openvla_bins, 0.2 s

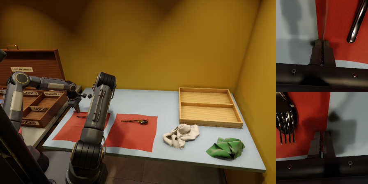R -245 157 1302, 7 82 56, 17 -56 81, 4. L -452 146 1343, 7 83 56, -17 56 -81, 2. Base. Camera 1634, -7 -83 -56

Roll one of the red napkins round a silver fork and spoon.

128 128 128 128 128 128 0 128 128 128 128 128 128 0 128 128 128
